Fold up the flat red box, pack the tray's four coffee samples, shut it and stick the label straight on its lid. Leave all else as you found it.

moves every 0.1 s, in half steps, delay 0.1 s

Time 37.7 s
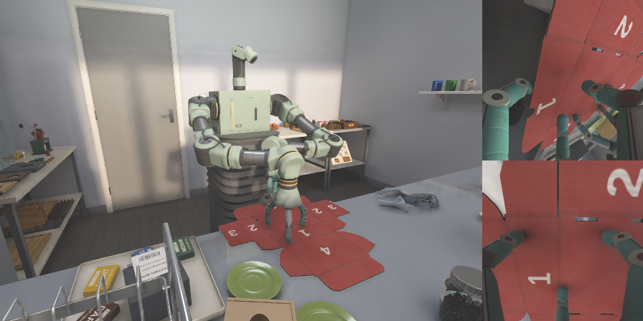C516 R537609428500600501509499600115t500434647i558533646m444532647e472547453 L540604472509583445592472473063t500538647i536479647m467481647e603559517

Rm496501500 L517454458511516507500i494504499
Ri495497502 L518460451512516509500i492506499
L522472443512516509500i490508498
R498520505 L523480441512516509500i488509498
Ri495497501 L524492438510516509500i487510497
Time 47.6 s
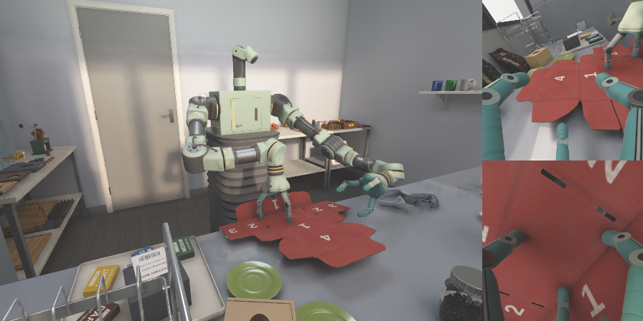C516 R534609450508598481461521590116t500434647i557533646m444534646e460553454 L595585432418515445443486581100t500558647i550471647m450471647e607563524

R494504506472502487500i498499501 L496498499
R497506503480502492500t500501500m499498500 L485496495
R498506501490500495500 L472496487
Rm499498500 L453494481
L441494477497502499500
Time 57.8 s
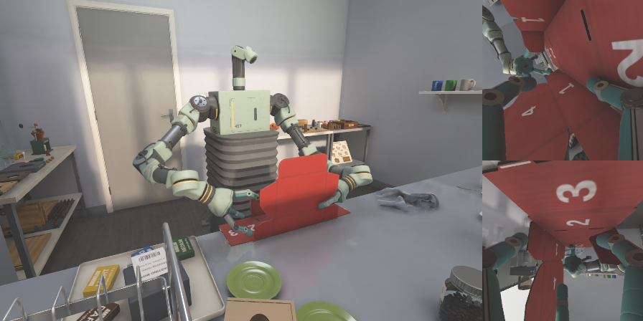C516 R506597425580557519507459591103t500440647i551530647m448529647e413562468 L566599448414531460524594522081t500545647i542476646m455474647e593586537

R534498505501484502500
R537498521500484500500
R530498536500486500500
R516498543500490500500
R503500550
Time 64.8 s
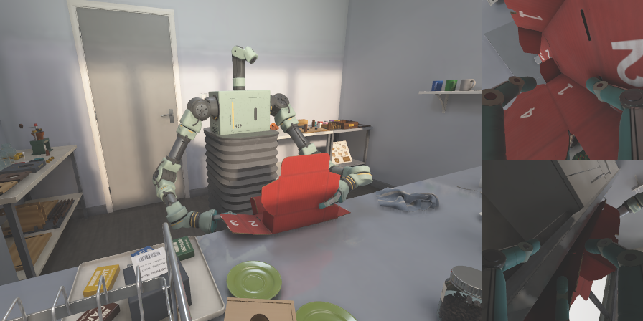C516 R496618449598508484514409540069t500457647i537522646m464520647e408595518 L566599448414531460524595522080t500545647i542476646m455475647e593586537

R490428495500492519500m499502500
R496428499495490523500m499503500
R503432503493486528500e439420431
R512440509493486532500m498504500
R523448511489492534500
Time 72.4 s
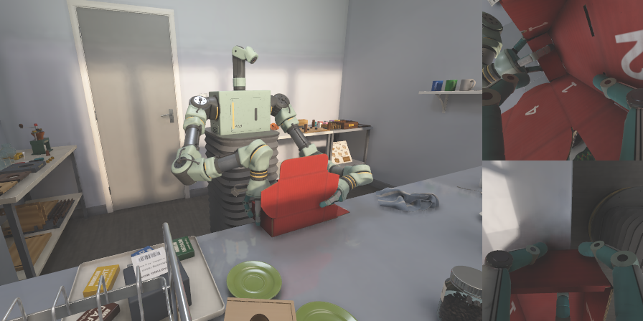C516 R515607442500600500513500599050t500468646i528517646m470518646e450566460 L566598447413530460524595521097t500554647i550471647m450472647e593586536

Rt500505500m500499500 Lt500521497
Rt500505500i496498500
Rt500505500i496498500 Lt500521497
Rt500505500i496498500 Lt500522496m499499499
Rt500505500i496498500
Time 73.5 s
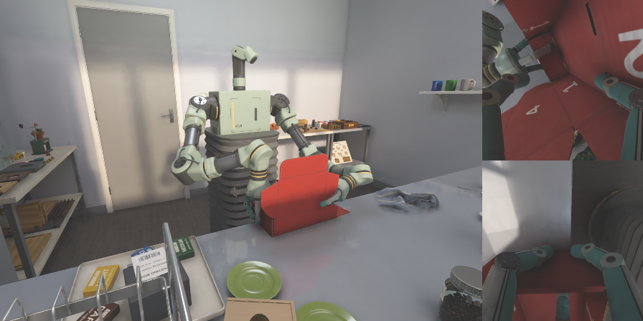C516 R515607442500600500513500599038t500476647i519509648m469518647e450566460 L565597447413530460523595521100t500557646i550471647m449470646e593585536

Ri493497499
Ri492497499 Lt500523496
Ri491497498
Ri491497498 Lt500524496
Ri490497498
Ri490497498
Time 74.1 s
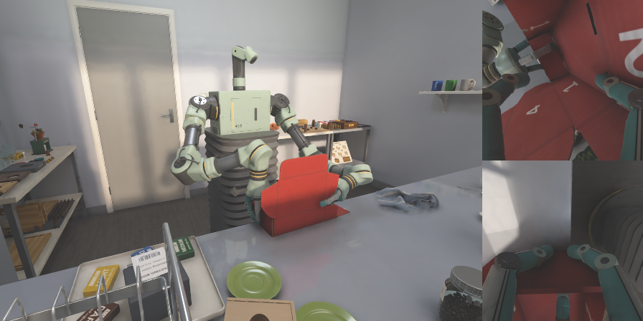C516 R515607442500600500513500599036t500476647i516506649m469518647e450566460 L565597447413530460523595521100t500557647i550471647m450471647e593585536

Ri489497498 Lm501500500
Ri488497497
R503500501t500508497i483494491m510494497
Rt500521490i469486477m526485488
Rt500530482i458480460m539478476
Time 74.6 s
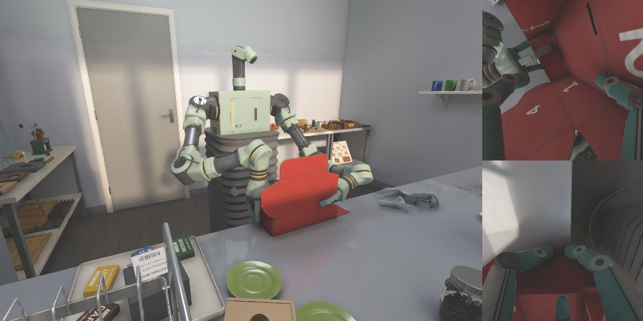C516 R514607442500600500513500599031t500478646i513504649m469518646e450566460 L565597447413530460523595521099t500557647i550471647m450471647e593585536

Rt500525484i461484462m536480476 Lt500525495
Rt500524485i464488468m535479477
Ri464485466m527484482
Rt500522486i464484465m522487485 Lt500524495m500500499
Ri463484464
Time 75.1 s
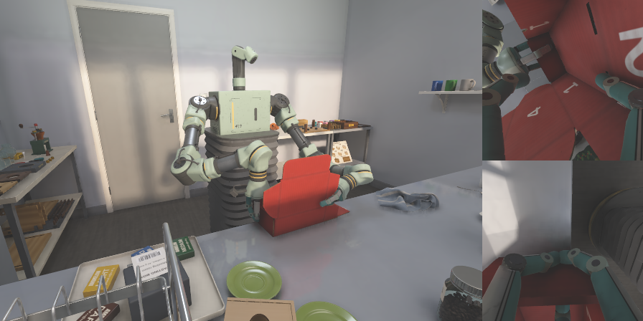C516 R514608441499600500514500599004t500490641i505498644m488507640e449567460 L566597447413530460523595521100t500558647i550471647m450471647e593585536

Rt500523485m523486483
Rt500524484i462483463m523486482
Lt500523496
R501498502500500500500i462483462m524486482
Rm524486481 Lm500500501
Rt500525484i462483461
hold
Ri461482461
R501498502500500500500m525485480
Rt500524482i461482460 Lt500522496
Ri461483460m526485480
Ri462483460 Lt500522497
Rt500516488i471488475m519489487
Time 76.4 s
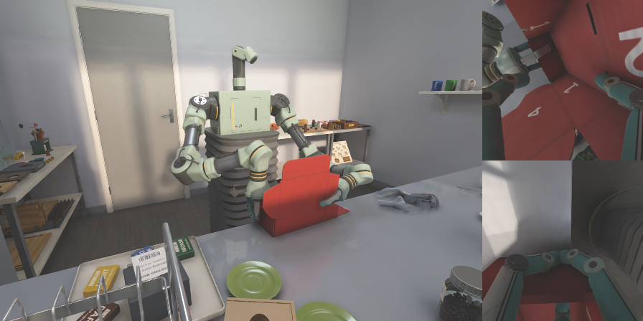C516 R514608441499600500514501599003t500490643i504498645m487507641e449566460 L566597447413530460523595521100t500557646i550471647m450471647e593585536

Rt500503497i492498495m506496497 L500518506
R503494501t500496499i503504501m499500500 L500520506
R506476500499498498500t500495499i504505501m498501500 L500524506t500521497
R509454497499496498500t500494500i504506501m498502500 L500524506m500501500
R510428492499494498500t500495501i504506501m497502500
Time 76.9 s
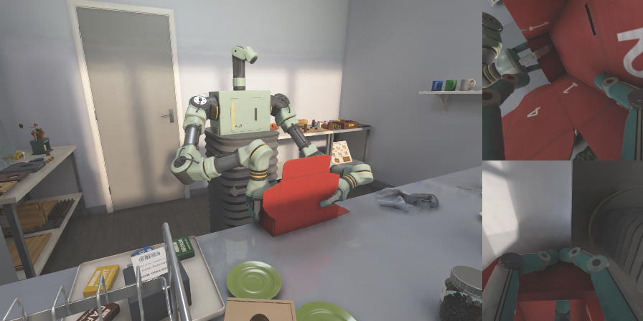C516 R514606441499600500514501599011t500485642i509500646m485508642e450566460 L566597447413531460524595521099t500556647i550471647m450471647e593585536

R509418488501492497500t500489503i513513500m491505503
R509422488t500488504i515515499e504428464 Lt500524496m501500500
R512440492500496500500i514514498m494503503e511440473 Lt500525496
R518466498501498502500t500499501i507506499m499501502e519460482
R526488501i500499500m501500501 Lt500526496
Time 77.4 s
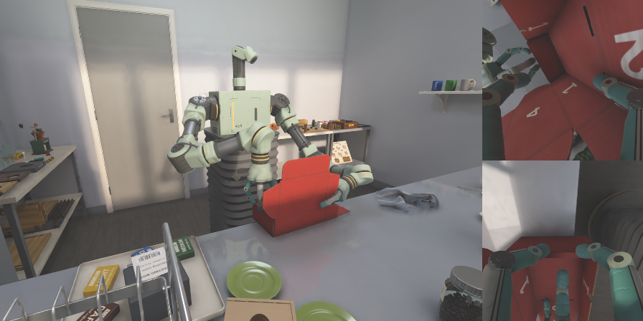C516 R517591439500600499509501600042t500471646i526517646m477513645e450552453 L566598447413531460524595521098t500554647i550471647m450471647e593585536

R525508504i497497501
R516520503 Lt500527496
R507524502i497498500
R502520499t500501500i498498500 Lt500528495
R499520498t500502500i497497500m502498500
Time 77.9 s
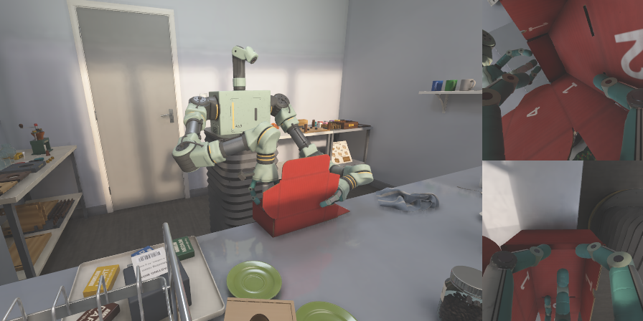C516 R520592440500600500509500600038t500473646i524515646m478513646e454551452 L566598447413531460524595521098t500555647i550471647m450471647e593585536

Rt500508498i488492496m511493496 Lt500528495
Rt500515494i480487491m519489490 Lm501499500
Rt500517493i478486489m519489489 Lt500528495
Rt500494503i508504504m490506504
Rt500485507 Lt500529495
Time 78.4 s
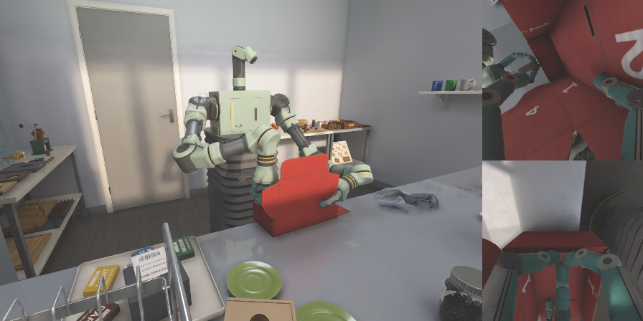C516 R520594439499600500509500600001t500488640i507504638m494502638e454553453 L566598447413530460524595521098t500555647i550471647m450471647e593585536

Rt500483507 Lt500529494m499500500
R495500498t500482505i512507504m491505502
R494490496t500473504i520510503m488507501 Lt500530494m499501500
R494478494t500470503i522511502m489506501 L499522504
R497470492499500498500t500472501i518509500
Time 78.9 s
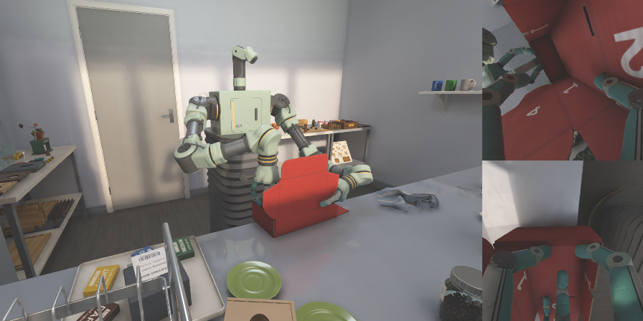C516 R522594441500600501508499600047t500470646i528517647m473516646e455553453 L566597447413530460523595521098t500555646i550471647m450471647e593585536

R505468496502502493500t500478500i503501499
R527476505507500483500t500498500i496498500
R547486513513500476500t500511500i495497500m499501500e520530514 Lt500531494
R557496516515500471500t500513500e525548523
R557502516513500472500t500509500i498499500
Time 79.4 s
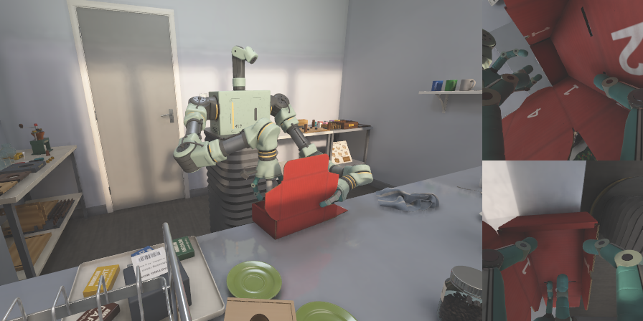C516 R526589441510599505508495600065t500456647i534520647m467519647e455552453 L565597447413530460523595521098t500555646i550471647m449471647e593585536

R545510512511500477500
R531524508507500485500
R517550505
R507572502 Lt500532494
R501582502
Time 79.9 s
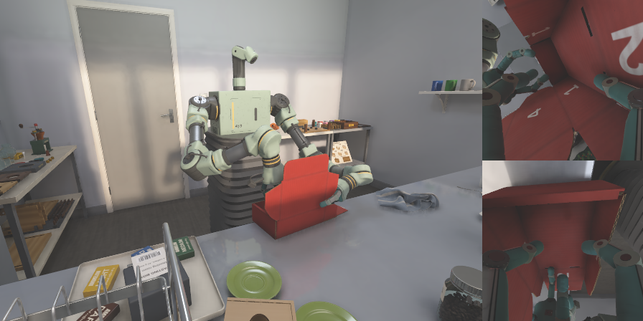C516 R535594443523597511507487599060t500462647i533519647m467519647e459562458 L565597447413530460523595521098t500555646i550471647m449471647e593585536

R500576500e508558540 Lt500538491i505497499m495497500
R501562502 L502516506t500539490
R501548502 L503510503t500540490i504497500m496497500
R499536503 L504504501t500541489
R499528503i501501500 L506500500t500539488
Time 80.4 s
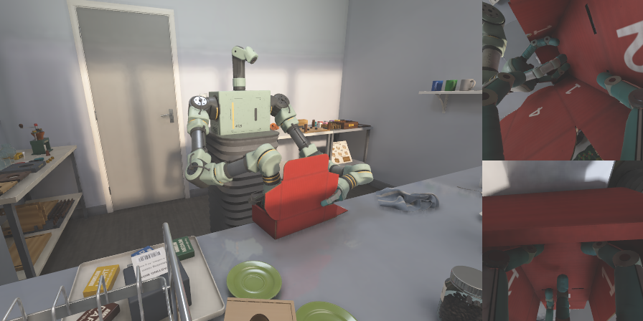C516 R535608443523597511507487599059t500463646i532519646m467519647e461572465 L565596447413530460523595521110t500561647i555468647m445469647e593585536

R499528503500500500500 L509500497
L515498495
Rt500497501i502499501 L529500498t500529489
Ri502498501 L545500507t500500501i496502500m504502500
Rt500496502i502497502 L565504521t500486503i491505501m509505501
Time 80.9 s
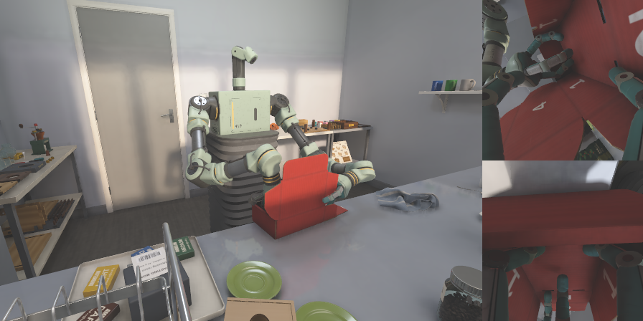C516 R535608442523597510507488599059t500465646i532521645m467519647e461572465 L567593445413530461523595521119t500575645i555468647m445468647e594583534

Rt500495502 L580502533t500491502i501500500m499500500
Rt500494502i503496503 L584494540t500494500
Ri503495503 L586494544m495497499
Rt500493502 L586494544
Rt500493502i503495503 L584494544t500496500i497502500m504502500
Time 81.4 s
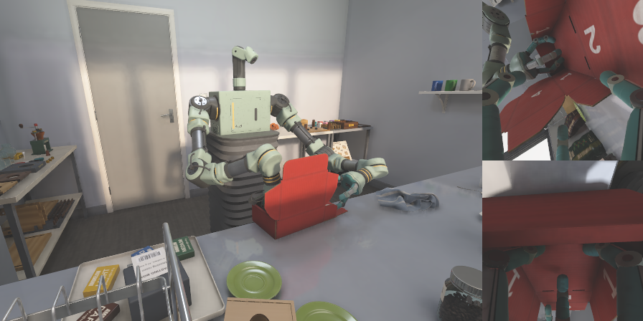C516 R535608442522597510507488599059t500464646i532521646m467519647e461572465 L584593453414531461524594522111t500564647i555468647m445468647e603579538

L569488550497502497500t500493500i490505500m510505500
Rt500493503 L549484555493504492500i491505500m509505500
Ri504495503 L521484554485506482500t500497500i497502500m504502500
Rt500492502 L502488548478508474500i498501500m502501500
L490494542473512467500t500499500m501501500e495526544
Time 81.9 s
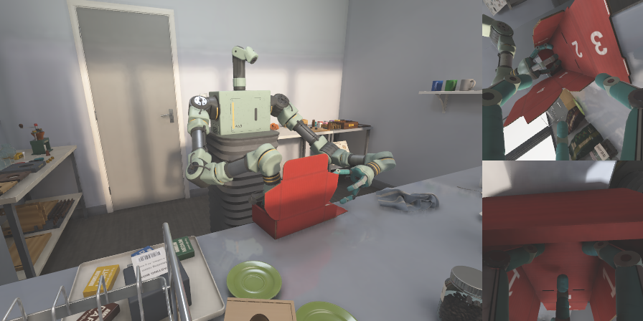C516 R535608442522597510507488599059t500464647i532520646m467519647e461572465 L596591464415535461531594516095t500557647i547473647m453473647e612576546

Rt500492502 L484498538471512466500t500497500e490526538
Rt500492502i505495502 L483498536471512466500t500499500i500500499e488526536
Rt500491502 L481498535471512468500t500493500i491505499m509505499
L482498534471512468500t500497500i500501500m501500500
L482500532471512466500t500493500i493505500m507504500
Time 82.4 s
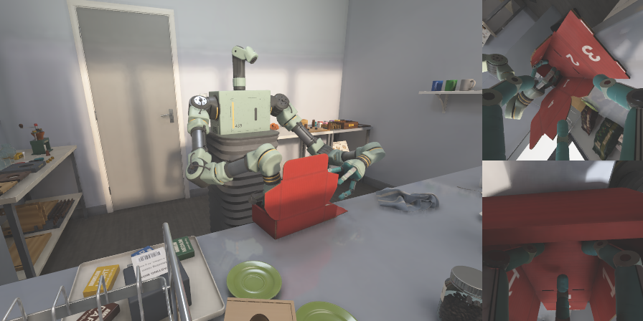C516 R535608443522597510507488599059t500463647i532519646m467519647e461572465 L593591472422546459553584493084t500553647i542475646m458476646e610582556

L479502531471512466500t500501500i504498500m496498500
L476506528471512466500i503498500m496498500
Rt500490501i506495502 L471510521471512466500e465532521
L467514514471512466500t500501500e456536514
L460522506471512466500e445540507
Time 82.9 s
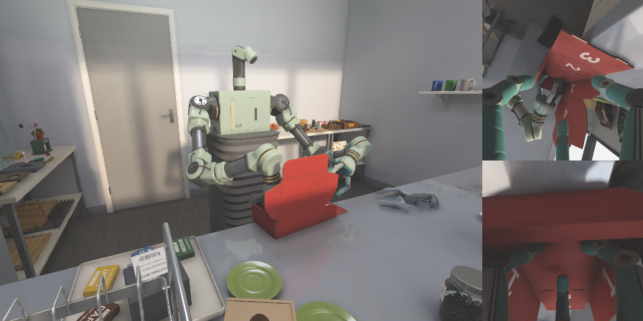C516 R535608443522597510507488599059t500463646i532519646m467519647e461572465 L589592478431555454571564470088t500553647i545474647m455474646e606588564

L453528498473512467500e437542501
L440528486477510472500e428542490
L432526476482508479500e424538478
Rt500490502i507496502 L436518470489506487500e436528474
L450512473
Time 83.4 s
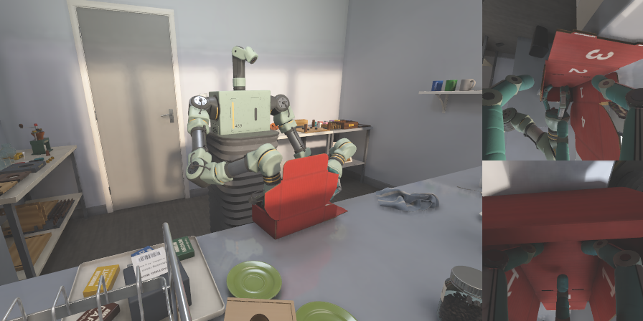C516 R535608443522597511507487599059t500462646i532519646m467519647e462572465 L578598477439560448579541455089t500553647i545474647m455474646e592597564

L470504481
hold
Rt500490503
hold
Ri507497503
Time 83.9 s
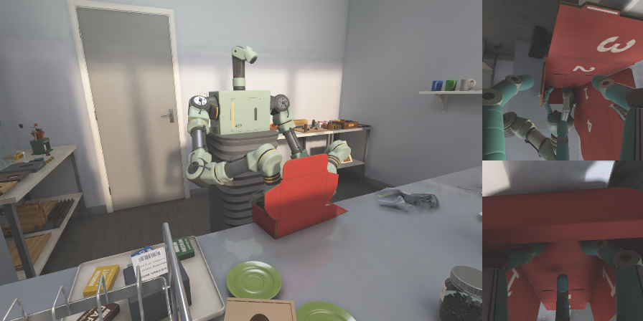C516 R535608443522597510507488599059t500463646i532519646m467519647e462572465 L572599474440560448579539453089t500553647i545474647m455474646e586599560

hold
Ri508497502
Rt500490502 L501500497
L503502497
L503504497
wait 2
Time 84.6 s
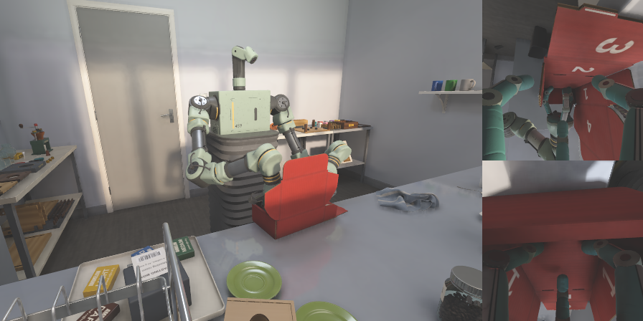C516 R535608443522597510508488599059t500463647i532519646m467519647e461572465 L573599474440560448579539453089t500553647i545474647m455474646e586599560

Rt500490501
Ri509497502
L501498496500498500500
R497522503 L503496484501492502500
R497518503t500491502 L504494469499486503500
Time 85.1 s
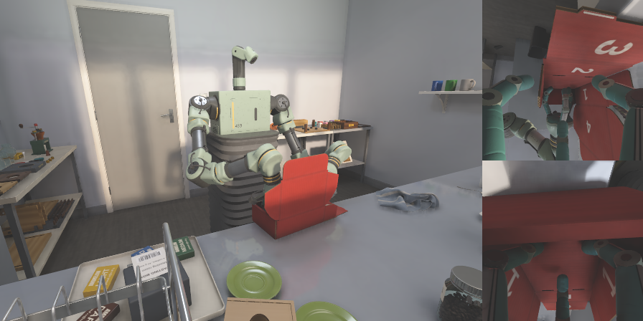C516 R535608443522597510507488599060t500462646i533519646m467519647e462572465 L573600473440560448580539454089t500553647i545474647m455474646e586599560

L507492449498478505500
L505492437495472504500e450506454
Rt500492502 L496492436497470503500e437508450
Rt500493502 L482494438498470501500
L469496449500476500500
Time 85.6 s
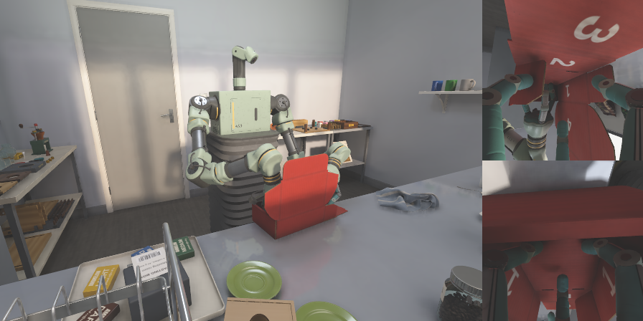C516 R535608443522597511507488599061t500461646i533518646m467519647e461572465 L574598462448558437585541467090t500553647i547474646m455474646e579600554

Ri508498503 L461498461500482500500i498499500
Rt500494502 L458498473
Rt500494501i508499502 L462500484i497499500e459502487
L488500496500506500500
Rt500495501 L520500510500516500500
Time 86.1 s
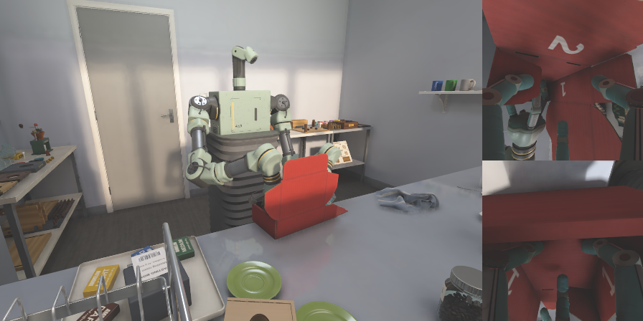C516 R535608443523597511507488599060t500461647i533518647m467519647e461572465 L567598455454558432588541476089t500553647i545474646m455474646e568601548

L559500521500528500500
L578500529500536500500e608470506
Rt500495501i508500502 L580498527498536501500i501499500e602464500
L566498517498532501500i501500500e582464492
L545496496500526500500i501500500e559462475
